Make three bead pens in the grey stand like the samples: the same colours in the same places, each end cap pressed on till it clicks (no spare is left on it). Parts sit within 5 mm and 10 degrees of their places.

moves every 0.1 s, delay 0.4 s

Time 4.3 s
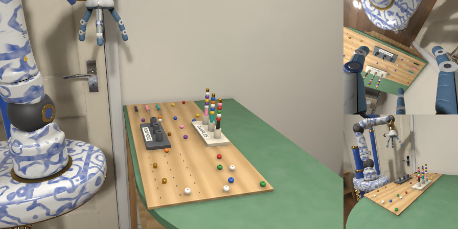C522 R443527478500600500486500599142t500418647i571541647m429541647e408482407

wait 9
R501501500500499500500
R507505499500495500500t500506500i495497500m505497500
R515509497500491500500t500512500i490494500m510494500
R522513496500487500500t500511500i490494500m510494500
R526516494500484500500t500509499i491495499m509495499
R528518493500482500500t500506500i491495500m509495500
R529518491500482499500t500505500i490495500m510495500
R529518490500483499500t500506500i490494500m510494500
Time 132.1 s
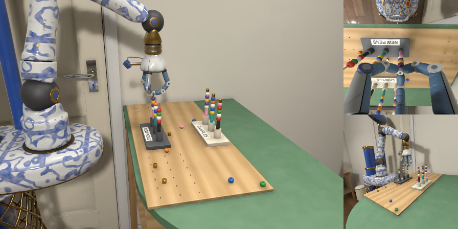C522 R483578485499600500529500596010t500486632i512506632m489506632e411484469

R500501500t500501500i499499500m501500500
Rt500499500i501500500m499500500
Rt500498500i501501500m499501500
Rt500498500i502501500m498501500
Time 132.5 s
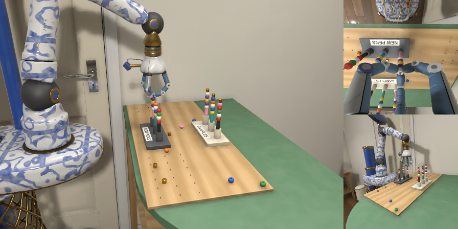C522 R483578486500600500529500596010t500486632i512506632m489506632e411484469

R500498500t500497500i502501500m498501500
R500490500t500495500i505503500m494503500
R503483501500501500500t500494500i506504500m493504500
R515485507500505499500t500495500
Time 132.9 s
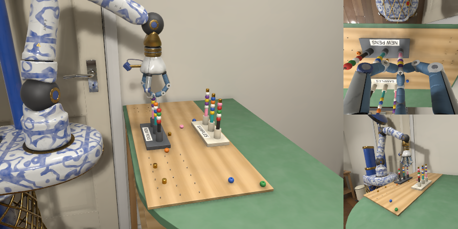C522 R483579486500600500529500596013t500485632i513507632m488507632e411484469

R529494514500509500500
R537509519500510500500e528521550
R540523519500510500500
R540531518500511499500
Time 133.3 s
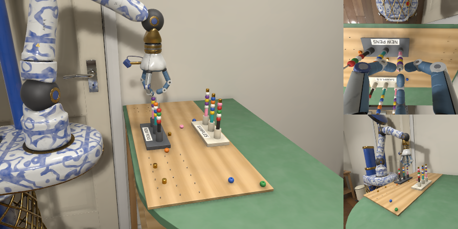C522 R484575486500600500530500595022t500480632i517509632m484509632e410484467

R539534518501511499500
R537535518501511499500
R535536517501511499500
R533537515500510499500
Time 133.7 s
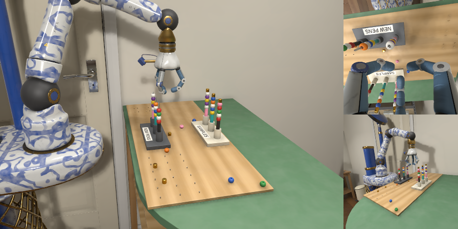C522 R498577493499600499542501591029t500477632i520511632m480511632e421491485

R529535513500510499500e527533517
R521529510501508498500
R513520506501505498500
R506510502
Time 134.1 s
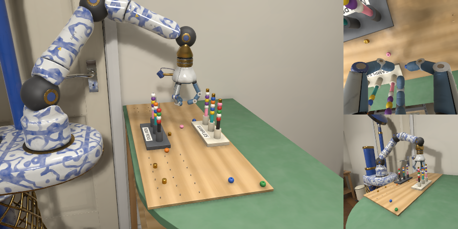C522 R515594501499600500558501582029t500477632i520511633m480511632e440508498

hold
hold
hold
hold
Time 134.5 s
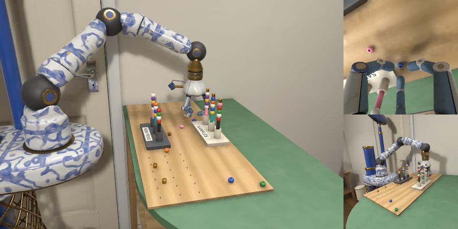C522 R523605505500600500566500575029t500477632i520511633m480511632e446516502

R500508500t500503500i498499500m502499500
R500516500t500505500i496498500m504498500
R500516500t500505500i496498500
R500510500t500504500i496498500m504498500
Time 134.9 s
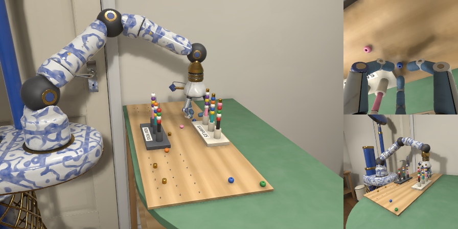C522 R523605505500600500566500575029t500477632i520511633m480511632e446516502

R500505500t500503500i496498500m504498500
Rt500503500i496498500m504498500
Rt500503500i496498500m504498500
R500499500t500504500i496498500m504498500
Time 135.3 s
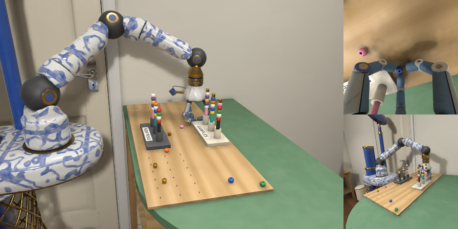C522 R523611505500600500566500575021t500482632i517509633m483509632e447518502

R500494500t500504500i496498500m504498500
R499486499500499500500t500499500i499500500m500499500
R497474497500497500500t500501498i497498497m503498497
R493464493500494500500t500502498i495497496m505497496e488483493
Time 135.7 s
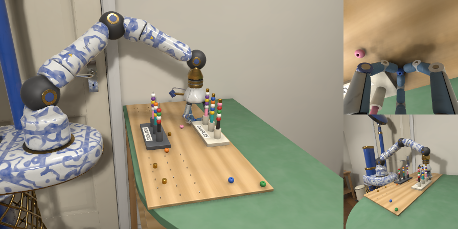C522 R523611505500600500566500575014t500485632i513507633m487507632e447518502

R487458488500492500500t500503498i496497497
R481457483500491501500t500504499
R476458478500491501500t500503498
R472462474499491501500
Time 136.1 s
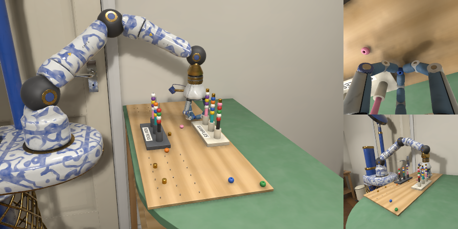C522 R522606504500600500564500577011t500485633i511507633m488507633e446515501

R469466471499491501500t500503498
R468469470500490501500e469471474
R466472468500490501500
R465476467499491501500
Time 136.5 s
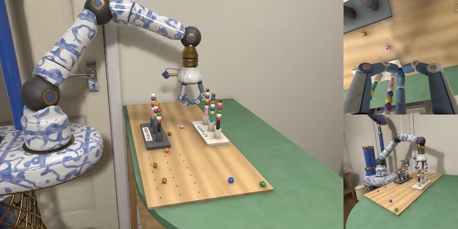C522 R515588498501600501554499584010t500486632i511506632m489507632e437504495

R465481467499491501500
R466485469499492501500
R473491475499494501500
R482496483499496501500
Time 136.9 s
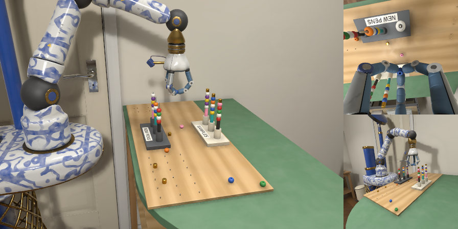C522 R500574484501600501540499591010t500486632i511506632m489507632e420488478

R492499492
R497500498500499501500
Rm503496498
hold
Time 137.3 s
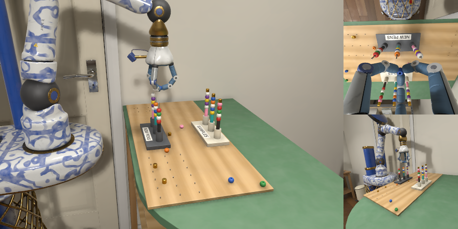C522 R488568472501600500531499595010t500486632i511506632m489507632e410482461

R500501500
R500508500
R500514500
R500516501
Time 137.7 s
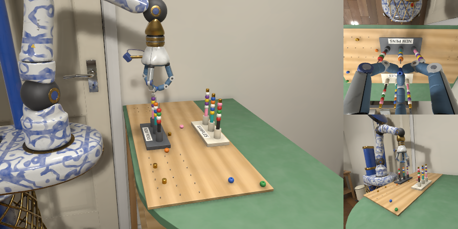C522 R487568471500600500529500596010t500486632i511506632m489507632e409482460

R500514501
R500514500
R500514500
R500509500
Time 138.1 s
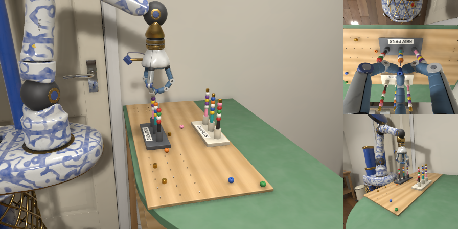C522 R487571471500600500529500596010t500486632i511506632m489506632e410483462

hold
hold
hold
R500500500t500502499i498499499m502499498
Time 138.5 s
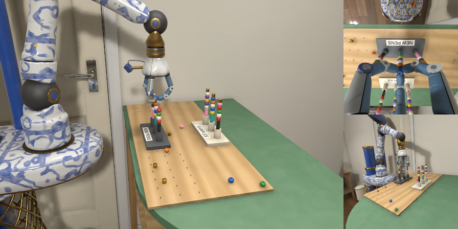C522 R487578471499600500530500596010t500486632i511506632m489506632e412483465

Rt500500501i499500500m501500500
R500501500t500499500i501500500m499500500
Rt500498500i502501500m498501500
Rt500498499i502501499
R500498500t500497500i503502500m497501500
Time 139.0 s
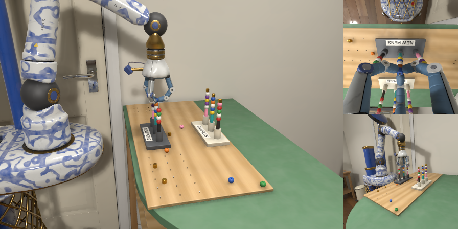C522 R487578471500600500530500596010t500486632i511506632m488506632e412483466

R500490499t500493500i507504500m493504500
R501482501500502500500
R510478508500507499500i505503500e501502508
R521481516500513500500e510507527
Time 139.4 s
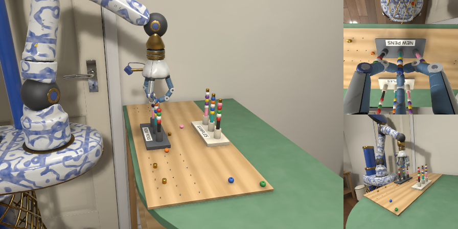C522 R487579471500600500530500596014t500484632i513507632m487507633e412483466

R529497522499517500500e522514542
R532516524500518500500e530520546
R530530523500518500500
R527536520500518499500
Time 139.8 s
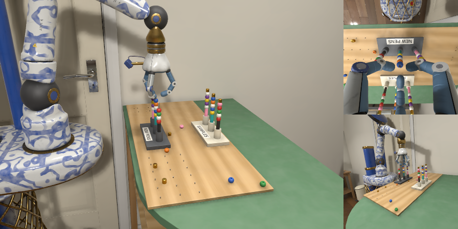C522 R489571473500600500536499593028t500477632i519511632m480511633e413484469

R523540517500518499500
R519543514501518499500
R514545510501518499500e522524523
R510543507500517499500
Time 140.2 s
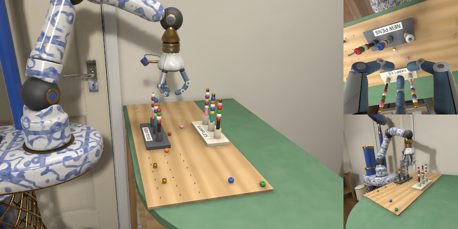C522 R502578483499600500559501581029t500477632i520511632m480511633e426494486

R506535504500513499500
R502524501500508499500
R500512499501504499500
hold
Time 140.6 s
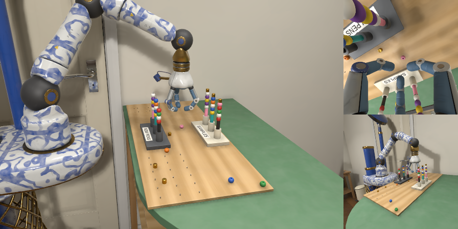C522 R509596488499600500577501563029t500477633i520511632m480511633e435504496

hold
R500499500500500500500
R500501500t500504500i498499500m503499500
R500509500t500506500i496498500m505498500
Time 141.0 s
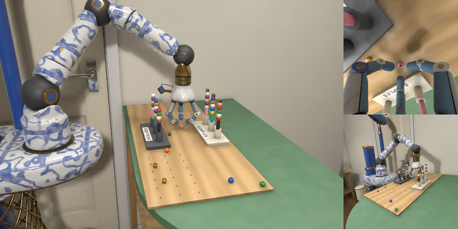C522 R510605489500600500584500555029t500477633i520511632m480511633e438506498

R500516500
R500515500t500504500i496498500m504498500
R499511499t500503500i496498500m504497500
Rt500503500i496498500m504497500
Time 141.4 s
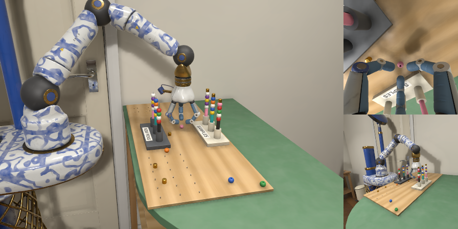C522 R510606489500600500584500554025t500480633i518510632m482510633e438507498

R500502500t500504500i496498500m504497500
Rt500504500i496498500m505498500
R500499500t500499500i496498500m502499500
R500494500500499500500t500501499i498499498m503499498
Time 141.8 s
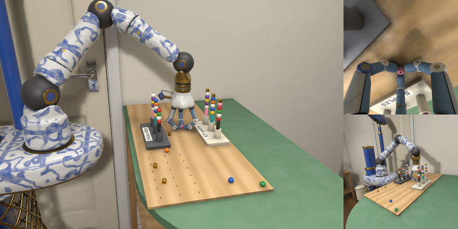C522 R510611489500600500584500554015t500485633i514508632m487507633e440509499

R499486499500497500500t500503497i496497496m505498496
R497473496500493500500e489489494
R495463491500488500500t500503498i496498497m504498497
R490456485500485500500
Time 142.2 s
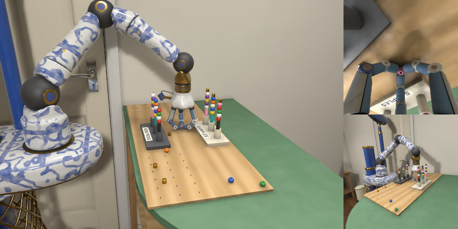C522 R510611489500600500584500554011t500486633i512507633m488506634e440509499

R486454478500483501500t500502499
R483456472499482501500
R481459469499481501500
R478462466500481501500e475477467
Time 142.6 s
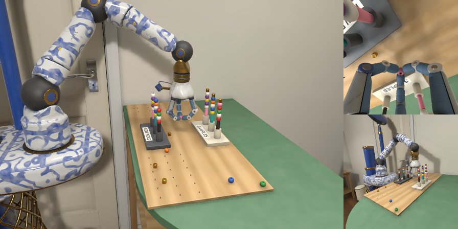C522 R509599486501600500576499565010t500487632i512506632m489506632e436504496

R478465464500482501500
R477469463499483501500
R478474464499484501500
R482484471500487501500
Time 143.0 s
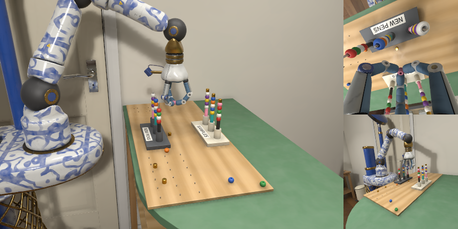C522 R500579473500600501554499584010t500487632i512506632m489506632e423490479

R488494480500491500500
R494499490499495500500
R498500497
R500500500499500501500
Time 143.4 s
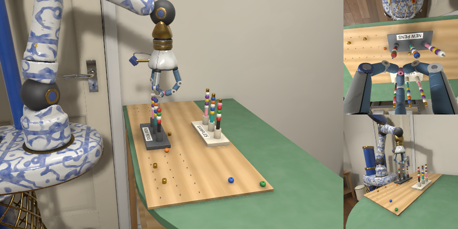C522 R492569460500600501535499594010t500487632i512506632m489506632e415484466

hold
hold
R500508500
R501516500
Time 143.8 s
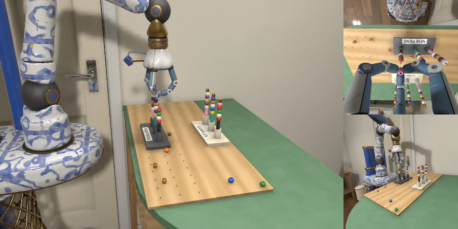C522 R490568456500600500529500596010t500487632i512507632m489506632e412483460

R501517500
R500514501
R500514500
R500514500
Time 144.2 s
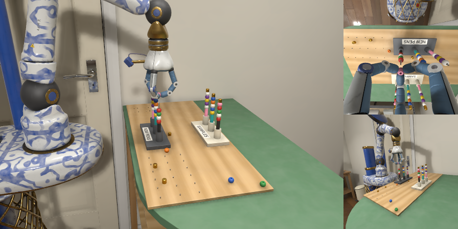C522 R490570456500600500529500596010t500487632i512507632m489506632e412483461

R500509500
hold
R500500500
hold
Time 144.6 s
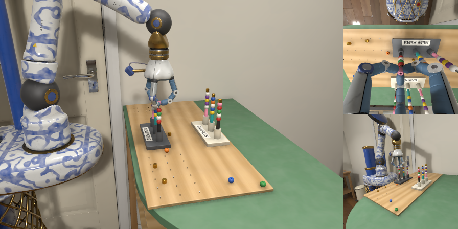C522 R490577456500600500530500596010t500487632i512507632m489506632e415484465

Ri498499498m503498498
R500500500t500501500i499499500m501499500
R500501500t500499500i501500500m499500500
Rt500498500i501501500m499501500
Rt500498500i502501500m498501500
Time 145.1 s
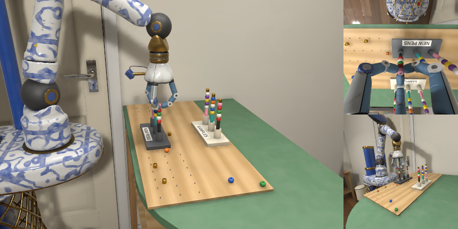C522 R490578456500600500530500596010t500487632i512507632m489506632e416484466

Rt500497500i502501500m498502500
R500498500t500495500i505503500m494504500
R500491500t500494500i505503500m494504500
R500484500500503500500t500495500i505503500
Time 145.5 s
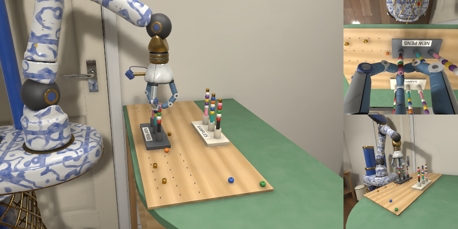C522 R490579456500600500530500596014t500485632i513507632m487506633e416484466

R500485500500509500500m497502500
R501490501499515500500e498500503
R502493502499519500500e500501507
R502493505499519500500e501502508
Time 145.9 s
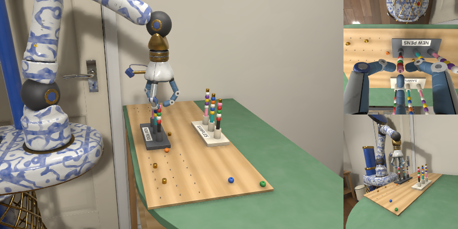C522 R490576456500600500530500595024t500479632i518510632m482510633e415484465

R503494505499519500500
R503496506499519500500
R504498506499519500500
R504498507499519501500
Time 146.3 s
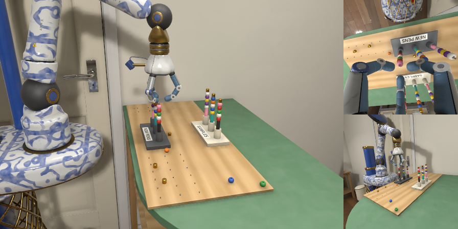C522 R491572457500600499550501586029t500478632i520511632m480511633e414484465

R504499507499519501500
R504499507499519500500
R505500507500519500500
R504500507500519500500
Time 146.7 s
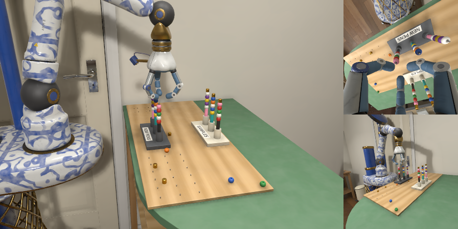C522 R492570459499600498572502569029t500478632i520511632m480511633e415485469

R504501507499519500500e506506517
R504501507499519500500
R504502507499519500500
R504502506499519500500
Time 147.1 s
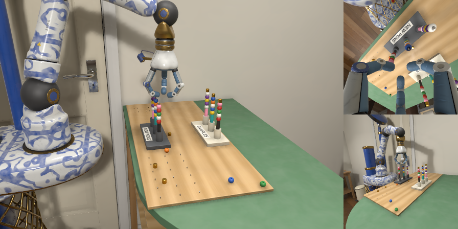C522 R494570463497600497590504543029t500478632i520511632m480511633e418487476

R504501506499519500500
R504502506499519500500
R504503506499519500500
R504503506499519500500
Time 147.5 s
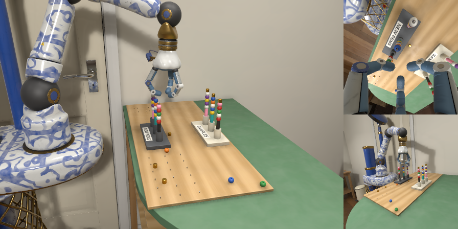C522 R495571465496600497598504520029t500478632i520511632m480511633e420489481

R504503506499519500500e507510515
R504503506500519500500e507510515
R504503506500519500500
R504504506499519500500
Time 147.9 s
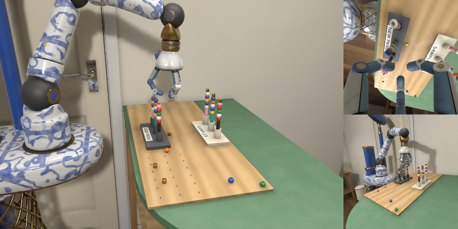C522 R497572468495600496599505488029t500478632i520511632m480511633e423493488

R503504506499519500500
R503504506499519500500
R503505505499519500500
R503507505499518500500
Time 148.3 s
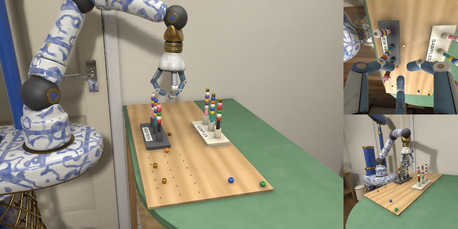C522 R499573470493600497593505464029t500478632i520511632m480511633e425496492

R502509503499517500500
R501513501500515500500
R501527501500509500500e508513511
R500542500500503500500e511516512
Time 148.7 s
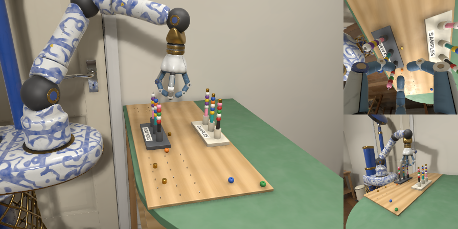C522 R500575473492600497580504440029t500478632i520511632m480511633e427500496

R500550500e513517511
R500549500e513516509
R500539500e511513507
R500526500
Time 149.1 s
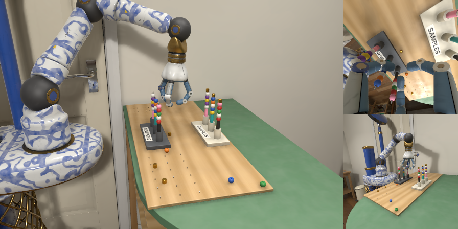C522 R501587474491600498568505427029t500478632i520511632m480511633e432506502

R500512499
R500504500
hold
hold
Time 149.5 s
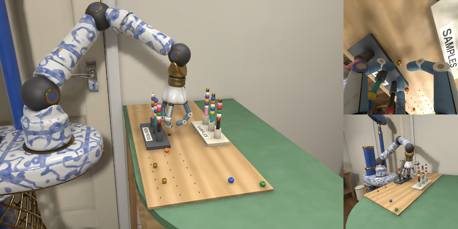C522 R501603474491600498568505427029t500478632i520511632m480511633e436511504

hold
hold
R500508499t500506500i496498500m505498500
R500517498
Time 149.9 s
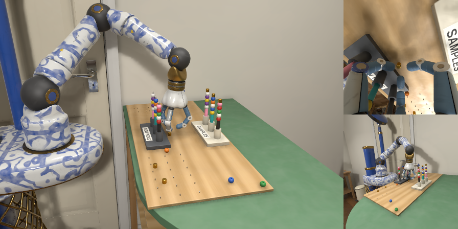C522 R501605474492600498568504427029t500478632i520511632m480511633e437512505

R500517498i496498500
R499511499t500504500i496498500m504497500
R499505499t500503500i496498500m504497500
Rt500503500i496498500m504497500
Rt500501500i496498500m502499500
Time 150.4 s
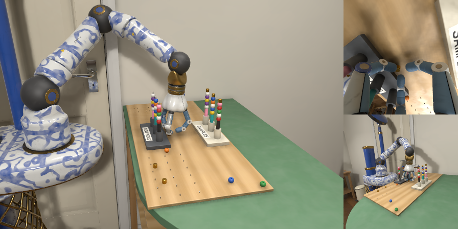C522 R501610473491600498568504427020t500483632i516509632m484509633e439514505

Rt500498500i496498500m500500499
Ri496498500m499500499
R499501500i496497500
Ri496497500
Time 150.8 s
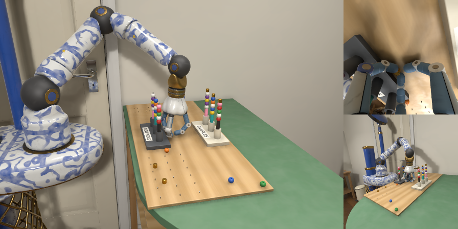C522 R501611473491600498568505427013t500485632i512507632m488508633e439514505

R501500500t500499501i496497500
R503500501i498499500
R506500502t500502500i498499498m503498499
R509499502t500503499i498499498m504498498
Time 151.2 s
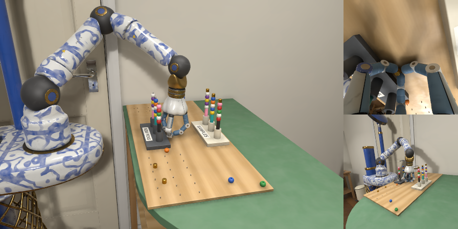C522 R501611473491600498568504427011t500485632i508505633m487508632e439514505

R510500502
R508500501
R504500501m502497499
Rt500502499
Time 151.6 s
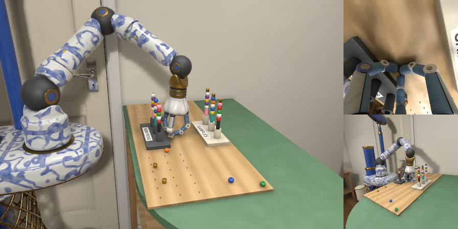C522 R503611474491600498568504427007t500485632i505503631m488508632e441515505

hold
hold
Rt500501499m501498499
Rt500500499m500500499
